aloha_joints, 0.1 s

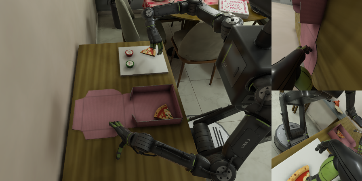R joints 72 70 -76 85 121 -95 -102, 390 -372 883, 0 1 -100, -45 89 0, 79, tips 15 0 124, 24 93 125, 6 94 126, -10 40 66, -21 39 60. L joints 44 39 -42 79 70 -47 -81, 636 235 812, 66 15 -74, -14 99 8, 96, tips 15 36 106, 21 -130 107, 4 -130 109, -13 -131 105, -30 -123 86. Torso joints 372. Base. Camera 554 612 1683, -2 -62 -78, -100 2 1
[0.772, 0.683, -0.740, 1.374, 1.215, -0.822, -1.414, 1.00, 0.015, 0.036, 0.106, 0.021, -0.130, 0.107, 0.004, -0.130, 0.109, -0.013, -0.131, 0.105, -0.030, -0.123, 0.086, 1.258, 1.227, -1.320, 1.483, 2.106, -1.656, -1.781, 0.82, 0.015, 0.000, 0.124, 0.024, 0.093, 0.125, 0.006, 0.094, 0.126, -0.010, 0.040, 0.066, -0.021, 0.039, 0.060, 0.372, 0.000, 0.000, 0.000]

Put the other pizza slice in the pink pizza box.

[0.775, 0.680, -0.750, 1.371, 1.198, -0.827, -1.411, 1.00, 0.015, 0.036, 0.107, 0.028, -0.129, 0.108, 0.004, -0.131, 0.108, -0.013, -0.130, 0.105, -0.031, -0.125, 0.083, 1.258, 1.226, -1.320, 1.482, 2.106, -1.657, -1.781, 0.82, 0.015, 0.000, 0.124, 0.024, 0.093, 0.126, 0.006, 0.094, 0.126, -0.010, 0.040, 0.066, -0.021, 0.039, 0.059, 0.372, 0.000, 0.000, 0.000]
